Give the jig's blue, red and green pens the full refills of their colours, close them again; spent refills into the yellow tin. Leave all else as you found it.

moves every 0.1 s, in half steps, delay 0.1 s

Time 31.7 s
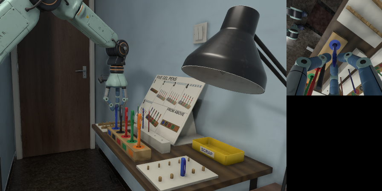C508 R473544479500600500591500541016t500484647i514508647m486508646e422449419

R500500500500608500500
R500500500500608500500
R500500500498608501500
R500500500498606501500
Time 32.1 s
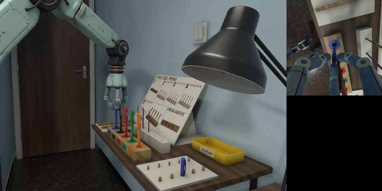C508 R473544479500600500592500460016t500484647i514508647m486508646e422449419

R500500500499608498500
R500500500499606498500
R500500500500608500500
R500500500500608500500
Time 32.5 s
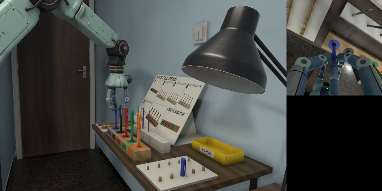C508 R473544479500600500523500403016t500484647i514508647m486508646e422449419

R500500500498606501500
R500500500498600501500t500505500i496498500m504498500
R500500500499562498500
Rt500505500i495498500m504498500
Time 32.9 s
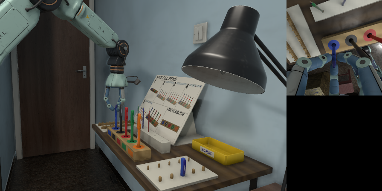C508 R473544479500600500460500408012t500486647i512507647m487507647e422449419

R500500500500502500500t500505500i495497500m504498500
R500500500500492500500t500500499i495497500m505497500
R500500500500454500500t500503498i497498498m503498498
R500500500500414500500t500507496i493496494m508495494
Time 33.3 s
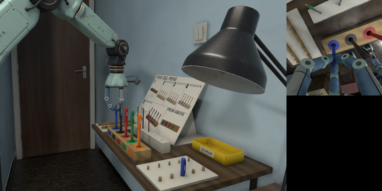C508 R473544479500600500463500407006t500488647i509505648m490506648e422449419

R500500500500396500500t500512494i488493491m513493491
R500500500501392502500t500512494i487492491m514493491
R500500500501394502500i488493492m513493492
R500498500502394499500
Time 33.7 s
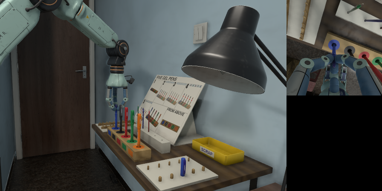C508 R473544480500600500539500408004t500490646i508505646m491505646e422449419

R500498500502392499500
R499498498500390500500m512492492
R499498498500394500500
R500498500501392502500
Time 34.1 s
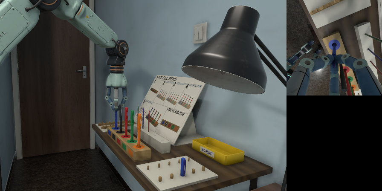C508 R473544479500600500594500467004t500490646i508505646m491505646e422449419

R500498500501392502500
R500498500500394500500
R500498500502392499500
R500498500502392499500
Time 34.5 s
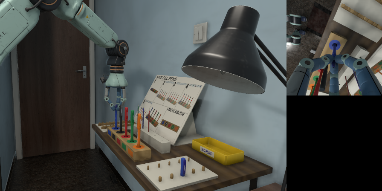C508 R473544480500600500589500546004t500490646i508505646m491505646e422449419

R502500499500392500500
R500500500500394500500
R500498500500394500500
R500498500500392500500
